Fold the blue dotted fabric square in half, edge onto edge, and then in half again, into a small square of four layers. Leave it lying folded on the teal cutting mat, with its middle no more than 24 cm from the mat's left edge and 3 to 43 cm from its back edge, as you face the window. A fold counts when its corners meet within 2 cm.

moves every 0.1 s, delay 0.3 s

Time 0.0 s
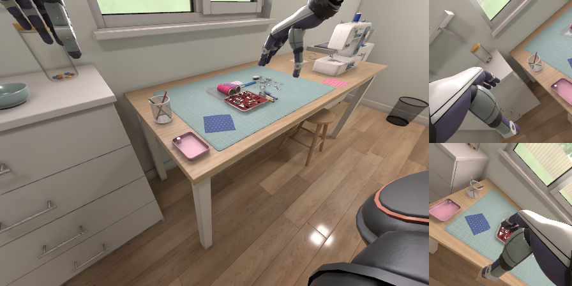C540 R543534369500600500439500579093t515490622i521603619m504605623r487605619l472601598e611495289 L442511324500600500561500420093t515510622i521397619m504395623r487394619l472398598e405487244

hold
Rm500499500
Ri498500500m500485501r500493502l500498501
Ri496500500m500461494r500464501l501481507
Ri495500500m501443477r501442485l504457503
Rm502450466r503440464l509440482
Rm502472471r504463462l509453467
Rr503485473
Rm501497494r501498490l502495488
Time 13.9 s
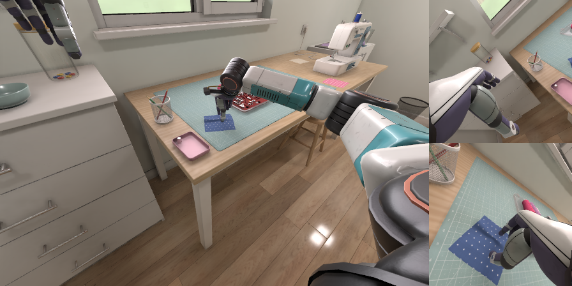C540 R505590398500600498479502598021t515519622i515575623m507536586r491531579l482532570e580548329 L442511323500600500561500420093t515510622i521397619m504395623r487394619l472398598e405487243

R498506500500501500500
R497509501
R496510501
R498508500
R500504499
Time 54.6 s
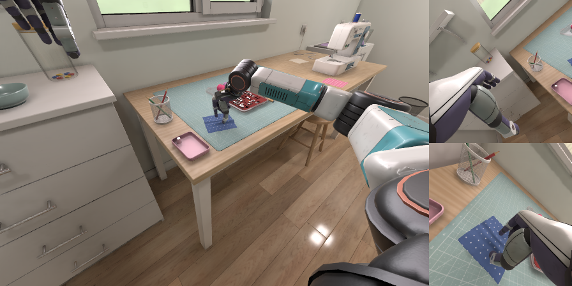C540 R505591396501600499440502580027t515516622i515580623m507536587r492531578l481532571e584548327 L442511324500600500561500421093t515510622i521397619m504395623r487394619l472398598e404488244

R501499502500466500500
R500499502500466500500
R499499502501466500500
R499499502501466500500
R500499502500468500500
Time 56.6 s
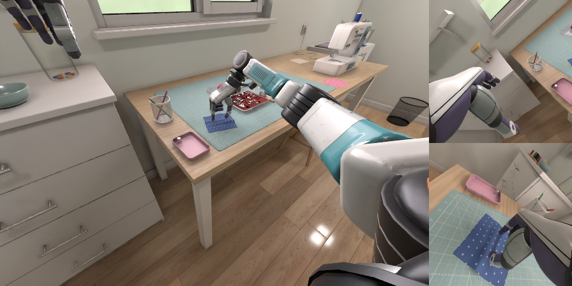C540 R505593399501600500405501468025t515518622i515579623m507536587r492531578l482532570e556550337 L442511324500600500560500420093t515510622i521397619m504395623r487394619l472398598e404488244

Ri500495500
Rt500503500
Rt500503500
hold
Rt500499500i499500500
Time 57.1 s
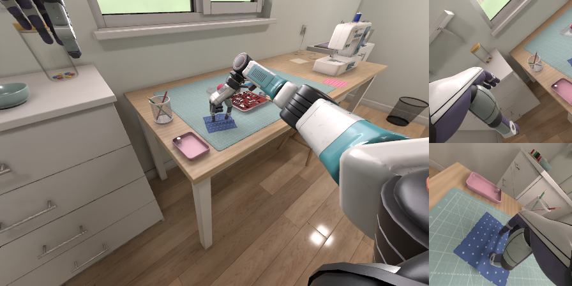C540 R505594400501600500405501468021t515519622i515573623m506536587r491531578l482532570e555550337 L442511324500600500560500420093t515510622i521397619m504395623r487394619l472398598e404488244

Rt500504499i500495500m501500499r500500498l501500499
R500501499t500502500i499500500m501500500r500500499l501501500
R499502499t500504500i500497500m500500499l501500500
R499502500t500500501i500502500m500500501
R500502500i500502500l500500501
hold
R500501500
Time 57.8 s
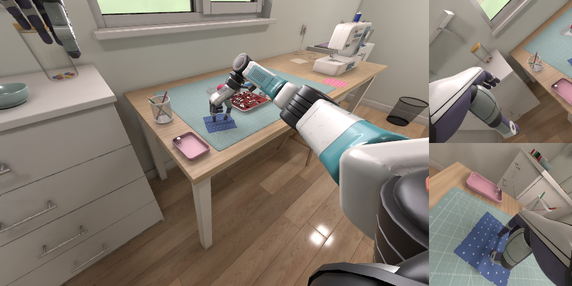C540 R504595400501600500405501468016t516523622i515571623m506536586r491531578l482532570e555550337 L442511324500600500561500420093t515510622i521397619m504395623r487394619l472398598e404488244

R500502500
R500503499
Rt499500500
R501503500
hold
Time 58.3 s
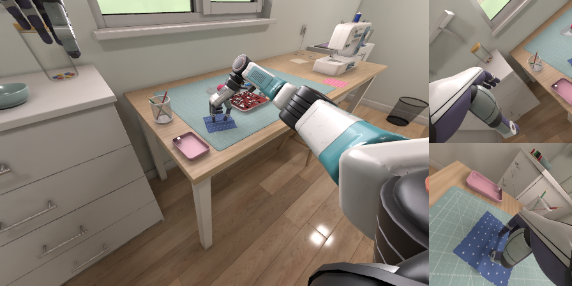C540 R504595400501600500405501468018t516522622i515573623m507536587r491531578l481532570e555551337 L442511324500600500561500420093t515510622i521397619m504395623r487394619l472398598e404488244

Rt499500500
R500503499
R500503500
R499503500
Rt500498500
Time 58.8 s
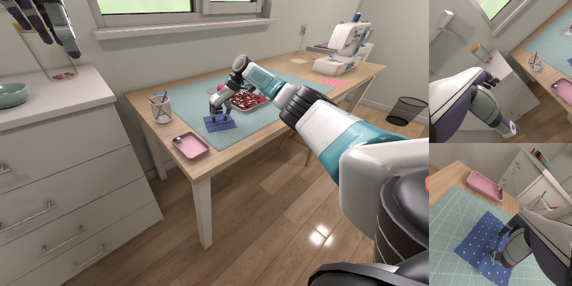C540 R504596400502600500405502468016t514523622i515573623m507536587r491531578l481532570e555551337 L442511324500600500561500420093t515510622i521397619m504395623r487394619l472398598e404488244

hold
hold
R500504500500500500500
R501504500t500500501
hold
R501505500
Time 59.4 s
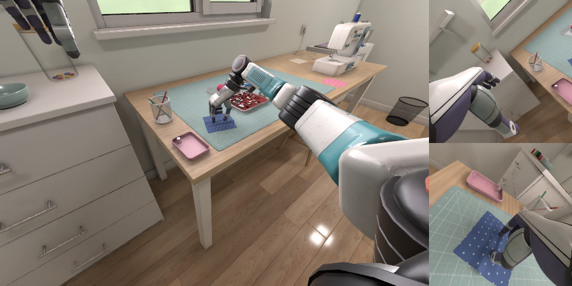C540 R504596400502600500405502468018t515521621i515572623m507536587r491531578l481532570e555551337 L442511324500600500561500421093t515510622i521397619m504395623r487394619l472398598e404488244

Ri500501500
R501505500500500500500
hold
Rt499499501i500501500
Rt499501500
Rt500504500i500497500
hold
Ri500496500
Rt500502500
R500504499t500505499i501495499m500499498r500500499l501500499
Rt500507499i501494499m500498496r501499496l502500497
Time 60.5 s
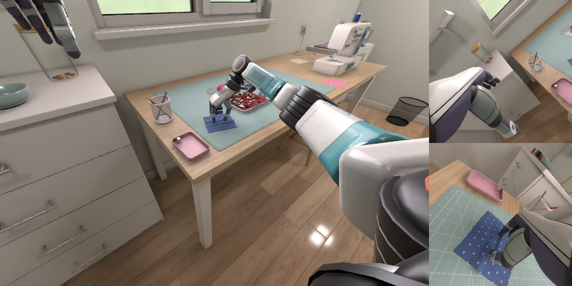C540 R504596400502600501405502468016t515523622i515572623m507536587r491531578l481532570e555551337 L442511324500600500561500420093t515510622i521397619m504395623r487394619l472398598e404488244

Rm500498496l502499496
Rm500498496r500499496l502499496
R499505499m500498496r500499496l501499496
Rm500498496r500499496
R499504500m500499496r500499496l501500498 L500500501
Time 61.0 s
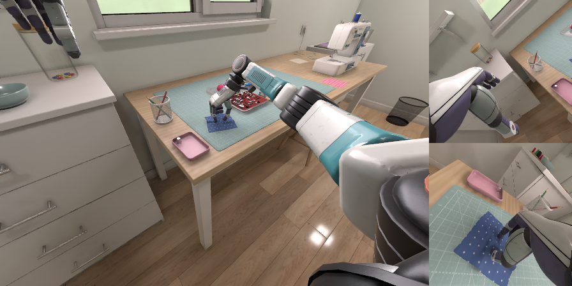C540 R505596400502600501405502468010t515525622i516565622m507534584r492530575l482531567e556551337 L442511324500600500561500420093t515510622i521397619m504395623r487394619l472398598e404488244

Rr500499496l501501498
Rm500500497
Rr500500497
Rm500500498
R499504499 L500500500
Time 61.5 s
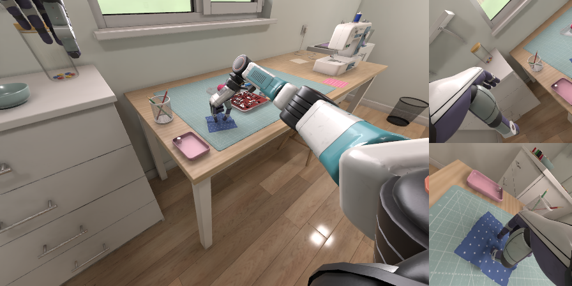C540 R505596400502600501405502468008t515526621i516565622m507533577r492529569l483531561e555551337 L442511324500600500560500420093t515510622i521397619m504395623r487394619l472398598e404488244

hold
R499504499500500500500
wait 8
Rt501505499i500498500m500500499r500500497l501500500
R499504500500500499500t501506499m500500498l501500499
Rm500500497
Rt500504499i500498500r499500497l500500499
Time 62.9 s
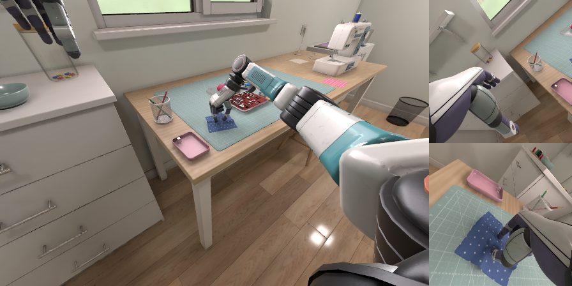C540 R505596400502600501405503468007t515526621i516564622m507533576r492529569l483531561e556551337 L442511324500600500561500420093t515510622i521397619m504395623r487394619l472398598e404488244

Ri500498500
Rt500503500m500500499
Rt500503500i500497500r500500497
Rt500505500i501494499
R502504500r500501499l501500501
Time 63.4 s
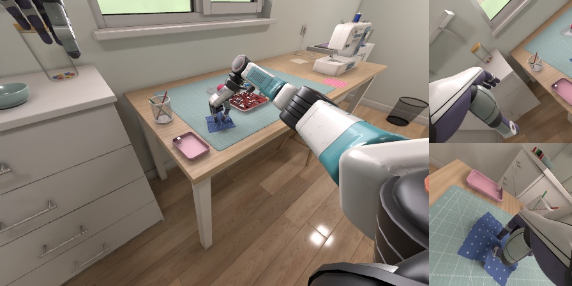C540 R504596400503600501405503468000t516533620i516561622m507533573r492529566l483531559e555551337 L442511324500600500561500420093t515510622i521397619m504395623r487394619l472398598e404488244

R502504500i500496499m500500502r500501501l501500502
Rt499498502i499501500m500500504r500501503l501500504
Rt499498502i499501500m500501507r499500505l500500507
Ri500501500m500502508r499501506l500501507
Rt500502500i501496499
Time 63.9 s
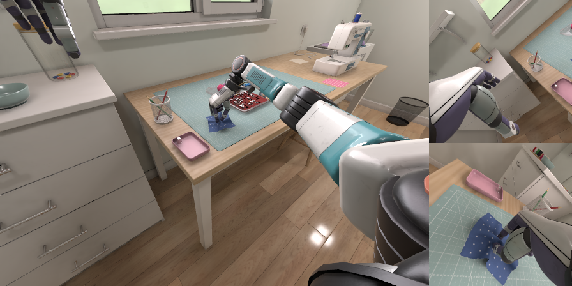C540 R504596400503600501405503468000t516538620i517557621m507533573r492530567l483531559e556551337 L442511324500600500561500420093t515510622i521397619m504395623r487394619l472398598e404488244

R501503500t500506499i501491498m500500501r500500499l501500501
Rt501506498i501491497m500499496r500499496l501500496 L500500500
R499503500t501506498i501492498 L499500500
Rt501508498i501492498m500499496r500499496l501500496
Rm500499496r500499496l501500496
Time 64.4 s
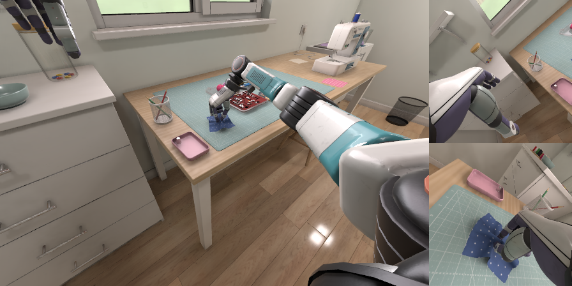C540 R504596400503600501405503468000t515541620i517555621m507534580r492530572l483531564e555551337 L442511324500600500561500421093t515510622i521397619m504395623r487394619l472398598e404488244

Rt501509497i502491497m500499496r500499496
Rt501510497m500499496r500500496l501500497
R500501499t501511496i502490496m500499496r500500496
R501496499i501489496m500500497
R501492500r500500497
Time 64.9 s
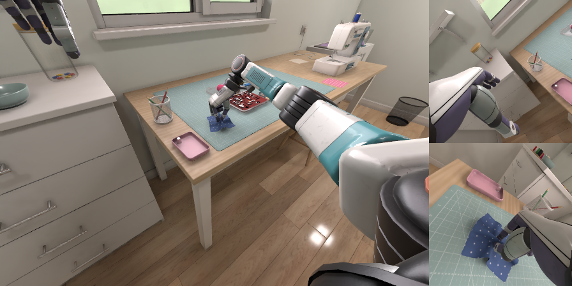C540 R504596400503600501405504468000t516540621i517554621m507533574r492529567l483531558e555551337 L442511324500600500561500421093t515510622i521397619m504395623r487394619l472398598e404488244

R500490500500500501500
R500491499m500500499
R500491500499500501500
R500491500
R500493499
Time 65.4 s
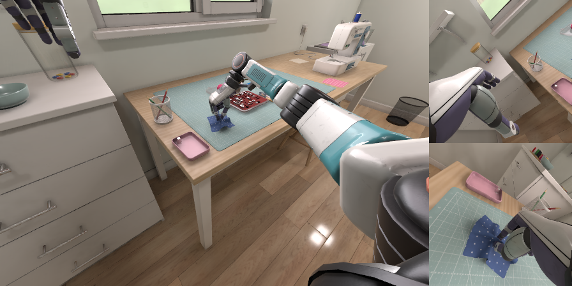C540 R504593400503600501405503468000t515541621i517555621m507532570r492529564l483531556e556549337 L442511323500600500561500420093t515510622i521397619m504395623r487394619l472398598e404488244

R500495500500499501500
hold
R500499499500500500500
L501499499
R501500500
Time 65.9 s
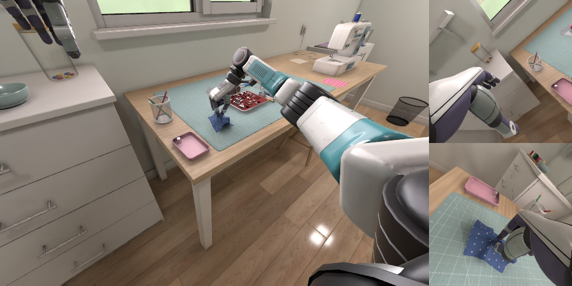C540 R504589400501600500405501468000t515541621i517555621m507532570r492529564l483531556e555548337 L442511323500600500561500420093t515510622i521397619m504395623r487394619l472398598e404488244

hold
hold
R500500500
hold
hold
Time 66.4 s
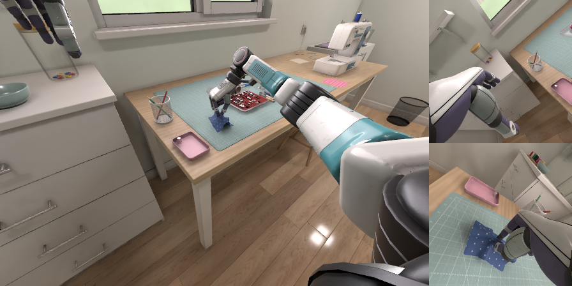C540 R504589400501600500405501468000t515541621i517555621m507532570r492529564l483531556e556548337 L442511324500600500560500420093t515510622i521397619m504395623r487394619l472398598e405488244

hold
R500496499
R500492500
R500487500
R500484499500501500500
R500484500500505501500
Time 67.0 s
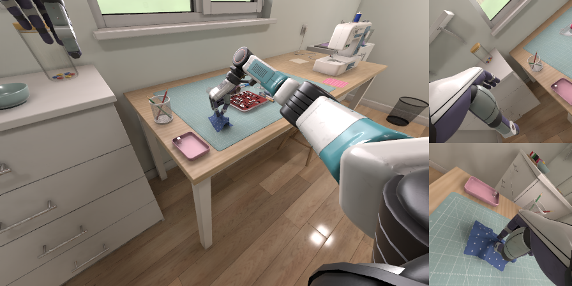C540 R504588400501600500405501468000t515541621i517555621m507532570r492529564l483531556e555548337 L442511324500600500561500420093t515510622i521397619m504395623r487394619l472398598e404488244

R499485500500509501500
R500489500499513501500
R500492501499516501500
R500495501500518501500
R499497500501518501500
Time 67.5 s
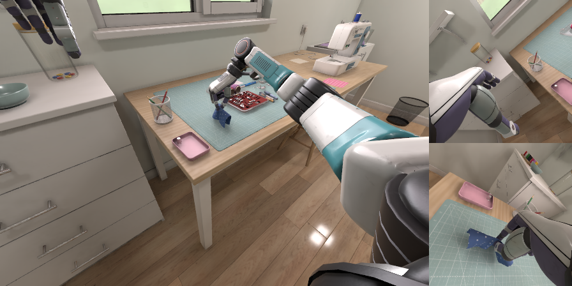C540 R504581400500600500403501477000t515541621i517555621m507532570r492529564l483531556e560546337 L442511324500600500561500420093t515510622i521397619m504395623r487394619l472398598e404488244

R500499500501517502500
R500500500500517502500e520500493
R500500500500517501500
R500499500501517501500
R499500500501517502500
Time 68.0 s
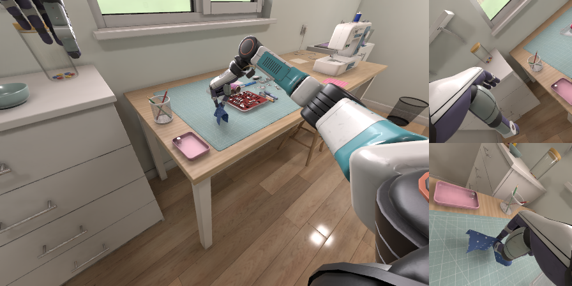C540 R504579400498600501401498511000t516541621i517555621m507532570r492529564l483531556e571548333 L442511324500600500561500420093t515510622i521397619m504395623r487394619l472398598e404488244

R500500501501517502500
R500499500500517502500 L500499499
R500499500500518502500
R499501501501518501500 L499500500
R498500501501517501500 L500500500
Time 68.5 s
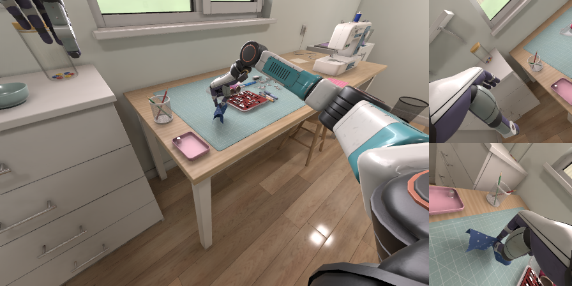C540 R504579401496600503410495543000t515541621i517555621m507532570r492529564l483531556e579548329 L442511324500600500561500420093t515510622i521397619m504395623r487394619l472398598e404488244

R499501500501516502500
R500502499502516502500
R500503499502513502500
R500502499501508501500
R502501499500504501500
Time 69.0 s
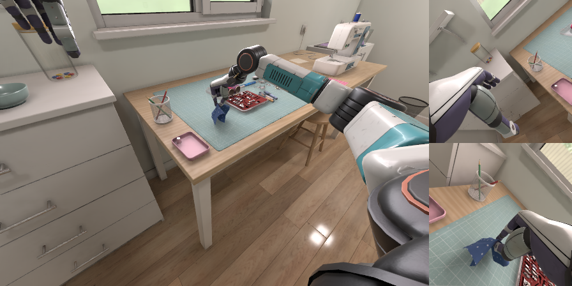C540 R503579401494600506429492569000t515541621i517555621m507532570r492529564l483531556e583547327 L442511324500600500561500421093t515510622i521397619m504395623r487394619l472398598e404488244

hold
hold
hold
R499500500
hold
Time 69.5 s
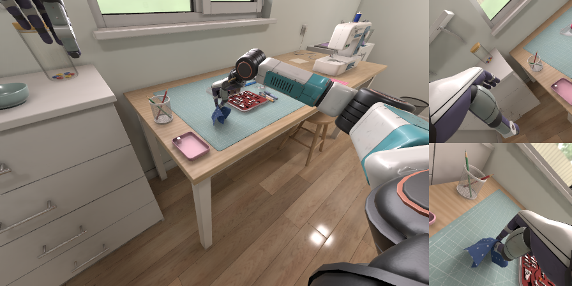C540 R503580401493599508437489577000t515541621i517555621m507532570r492529564l483531556e584547326 L442511324500600500561500420093t515510622i521397619m504395623r487394619l472398598e404488244

hold
hold
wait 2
R498498501499500499500
R495497503498500498500
R492496505497501497500
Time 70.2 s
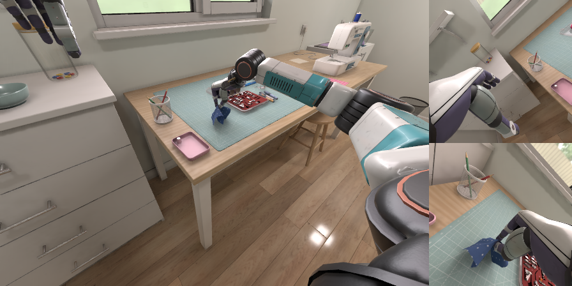C540 R503580401493599508437489577000t515541621i517555621m507532570r492529564l483531556e584547327 L442511324500600500561500420093t515510622i521397619m504395623r487394619l472398598e404488244

R490495505497501496500
R489497506497500496500
R489500506497500497500
R490502506497500497500
R490504505497500497500 L500499499
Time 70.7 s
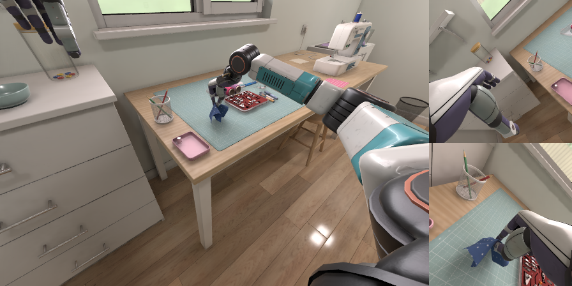C540 R499579404498600503437496578000t515541621i517555621m507532570r492529564l483531556e575549331 L442511324500600500561500420093t515510622i521397619m504395623r487394619l472398598e405488244

R492507503497500498500
R498510500498500498500
R503508497499500499500
R507506495
R510504494
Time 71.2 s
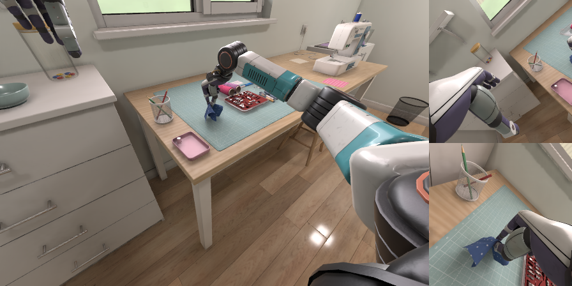C540 R495582406503600497437504577000t515541621i517555621m507532570r492529564l483531556e567550334 L442511324500600500560500420093t515510622i521397619m504395623r487394619l472398598e405488244

R512503493501500501500
R512501494
R512501494501500501500
R511501493502500501500e518494493
R511501493502500501500
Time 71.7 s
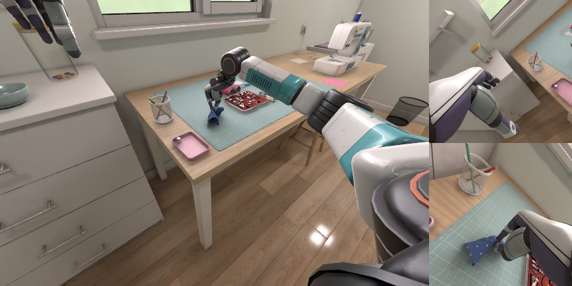C540 R499585403503600497437504577000t515541621i517555621m507532570r492529564l483531556e574550331 L442511324500600500561500420093t515510622i521397619m504395623r487394619l472398598e404488244

R510500495501500501500
R507501496500500501500
hold
hold
hold
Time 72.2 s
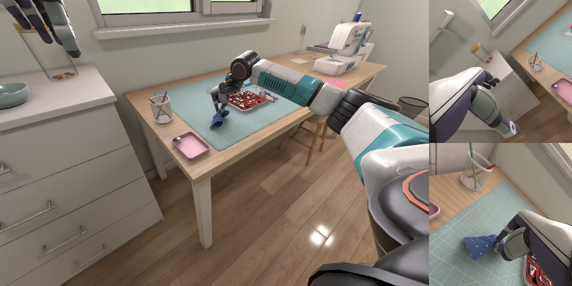C540 R505586400501600500437501578000t515541621i517555621m507532570r492529564l483531556e582548328 L442511324500600500561500420093t515510622i521397619m504395623r487394619l472398598e404488244

hold
hold
Re499506499
Re496514498
Re495518497
Re494518497
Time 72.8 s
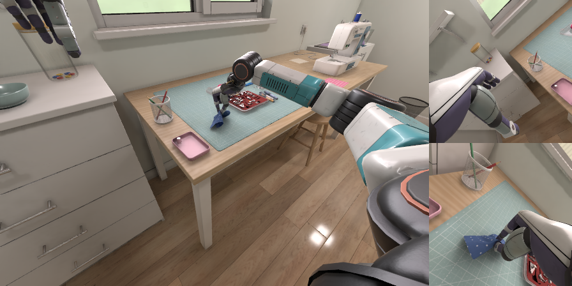C540 R505586400501600500437501577000t515541621i517555621m507532570r492529564l483531556e581549328 L442511324500600500561500420093t515510622i521397619m504395623r487394619l472398598e404488244

Re492519497
R500499500e491520497
Re489521497
R500500499501500500500e488521497
R501500498502500502500e495517494 L500499499
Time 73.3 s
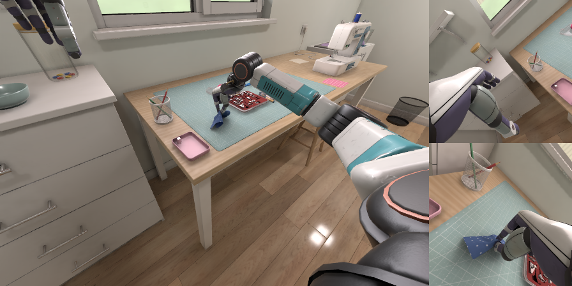C540 R505586400500600500437501578000t515541621i517555621m507532570r492529564l483531556e577559326 L442511324500600500561500420093t515510622i521397619m504395623r487394619l472398598e404488244

R504500496504499503500e504512491
R506501496507498505500e515510487 L500500499
R505503495509498508500e522509483
R506503494510497509500 L500499500
R508502493510497509500
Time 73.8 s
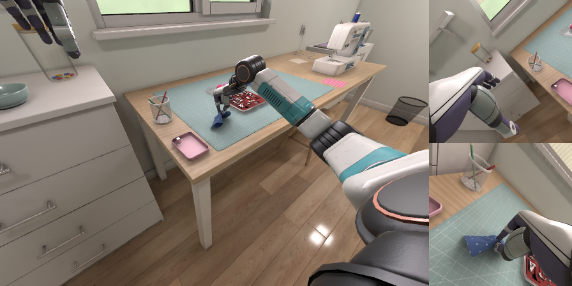C540 R507586399496600506436492576000t515541621i517555621m507532570r492529564l483531556e578568322 L442511324500600500561500421093t515510622i521397619m504395623r487394619l472398598e404488244

R509504492510497509500
R509504492510497509500
R510505492509497509500t501511496
R510505492508497508500
R509506492507497507500
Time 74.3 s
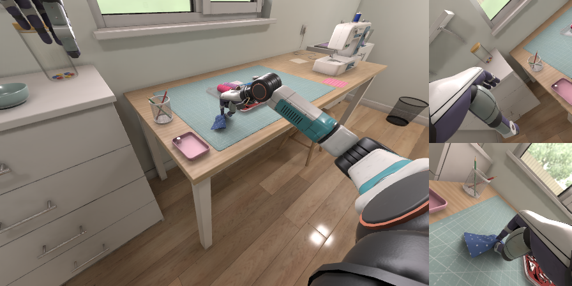C540 R510588396478594524435467569000t515541621i517555621m507532570r492529564l483531556e590572310 L442511324500600500561500420093t515510622i521397619m504395623r487394619l472398598e404488244

R509506492506497506500
R509506492504497505500
R508506492503498503500
R506505493502499502500
R505503495
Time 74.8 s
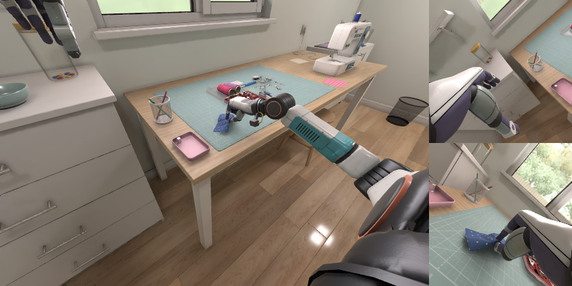C540 R515591392464587534437451560000t515541621i517555621m507532570r492529564l483531556e597577299 L442511324500600500561500420093t515510622i521397619m504395623r487394619l472398598e404488244

R503501498500499500500
R501500499
hold
hold
hold
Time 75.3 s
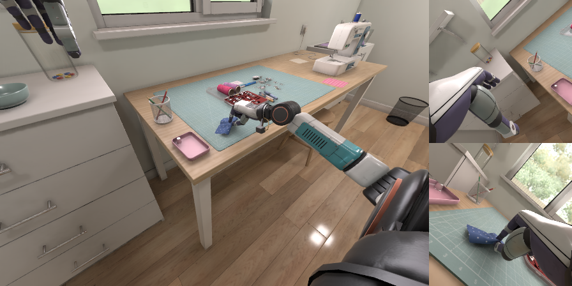C540 R517593390462586535437448558000t515541621i517555621m507532570r492529564l483531556e599578295 L442511324500600500561500420093t515510622i521397619m504395623r487394619l472398598e404488244

R500499500t501505497i501494498m500500503r500500501l500500502
Rt500493500i499506501m500501507r500499505l500500505
R500498499t499483501i498516502m499503514r499502510l500501511
R500498500t499481501i498519502m499504511r499502508l500501508 L500500500
R501497500t500487501i499513501m500502506r499501505 L500500500
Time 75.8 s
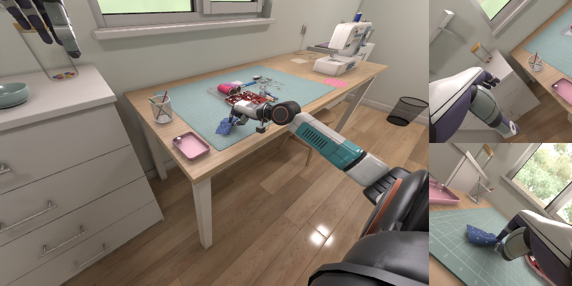C540 R517593390462586535437448558000t515540621i517555621m507533573r492528566l483531558e598578296 L442511324500600500561500420093t515510622i521397619m504395623r487394619l472398598e404488244

R502493499i500505500m500501503r500501503l499500502
R502489498499501500500r500501503l499500502
R502484497496505498500m500501502l500501502
R501481498493510495500m500500502l500501504
R498484500489515492500
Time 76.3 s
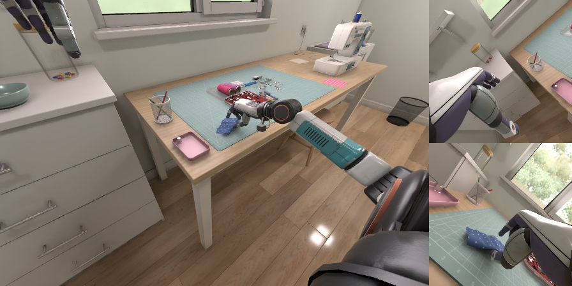C540 R518589389463586535438450560018t515522622i515573623m506536585r491531577l482532567e599577296 L442511324500600500560500420093t515510622i521397619m504395623r487394619l472398598e404488244

R496488501486520490500m500500501l500500502
R496490502485522490500l500500501
R496492502486523492500
R494495501488525495500
R491497500490527498500
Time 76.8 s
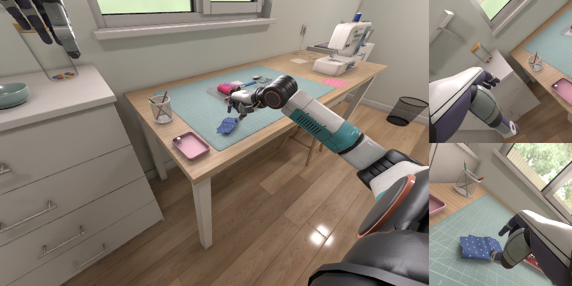C540 R517583389485596523454473584018t515521622i515573623m506536587r491531578l482532570e595570307 L442511324500600500561500420093t515510622i521397619m504395623r487394619l472398598e404488244

R490498500491528499500
R490499500491527499500
R490499500492525499500
R491499500493523499500
R494499500495517499500
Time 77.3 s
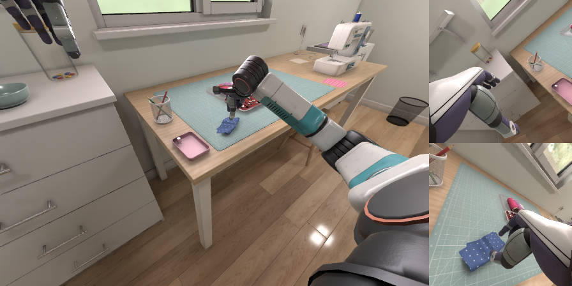C540 R513581389497600505506495600018t515521622i515573623m506536587r491531578l482532570e578571320 L442511323500600500561500420093t515510622i521397619m504395623r487394619l472398598e404488244

R497499499496511499500
R499499499
R499499500500501500500
R499500500 L499500500
R499500500
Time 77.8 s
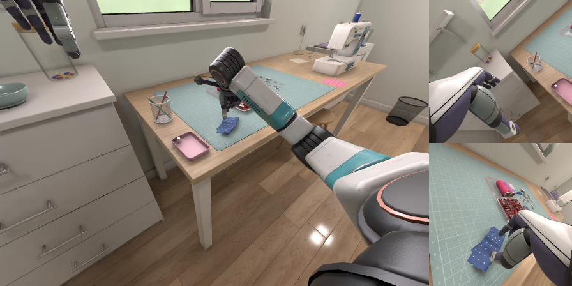C540 R510581389499600498529502596018t515521622i515573623m506536587r491531578l482532570e564572326 L442511323500600500561500420093t515510622i521397619m504395623r487394619l472398598e404488244

Rt500497500i500503501
R498503503500502500500t500494500i500507501 L500499500
R497506506500505500500t500491500i500509500
R496507508500506500500t500489500i500510499
R496508509500507499500t500489500i500510499
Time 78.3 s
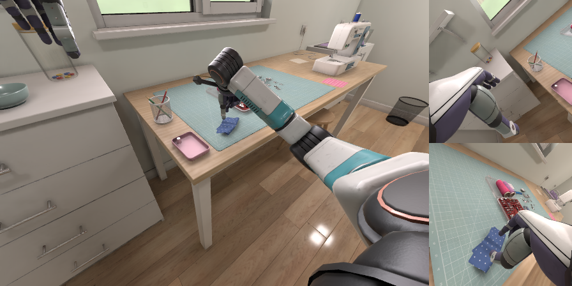C540 R510582390499600499530502595023t515519622i515577623m506536587r491531578l482532570e563572326 L442511324500600500561500421093t515510622i521397619m504395623r487394619l472398598e404488244

R496509509501508499500t500489500i500510499
R496510509501507500500t500493500
R496510507500505500500
R498511504500503500500
R499512501
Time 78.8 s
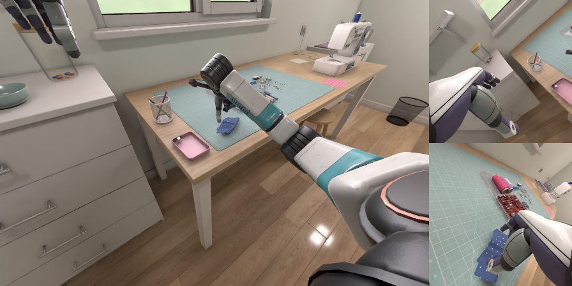C540 R507587395500600499543501590046t515503622i515592622m506536587r491531578l482532570e557573327 L442511324500600500561500420093t515510622i521397619m504395623r487394619l472398598e404488244

R501510499 L501499499
R500508500
R501507500
R501504500
hold
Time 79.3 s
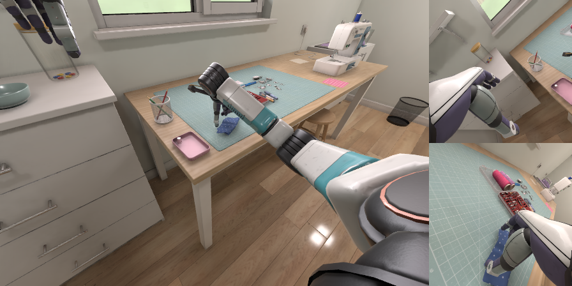C540 R507593396499600499545501589047t515502622i515593622m506536587r491531578l482532570e556575326 L442511324500600500560500420093t515510622i521397619m504395623r487394619l472398598e404488244

hold
hold
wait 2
R500498498
hold
hold
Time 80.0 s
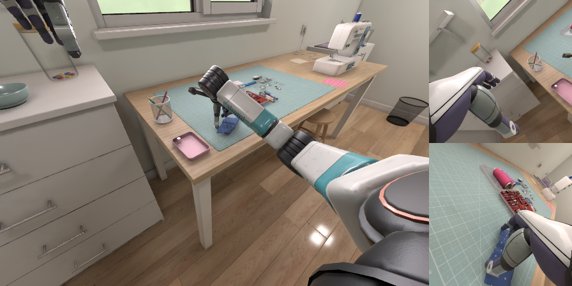C540 R507594396500600499545501589047t515502622i515593622m506536587r491531578l482532570e556576326 L442511324500600500560500420093t515510622i521397619m504395623r487394619l472398598e405488244

hold
R501501501499500500500t500502499i500498500
R502502502498500501500t500505500i500496501m500500499
R502502502t500509500i500492501m500499497r500499497l501500498
R501502501t500500501i500501500m499500500r500501500l500500501
Rt500497500i500502500m500500501r500501500
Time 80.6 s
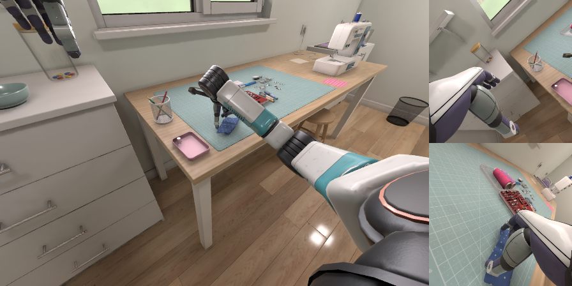C540 R507594396499600498545502589045t515503622i515591622m506536587r491531578l482532570e556576326 L442511324500600500561500420093t515510622i521397619m504395623r487394619l472398598e404488244

R500501499r500500501
Ri500501500
hold
hold
hold
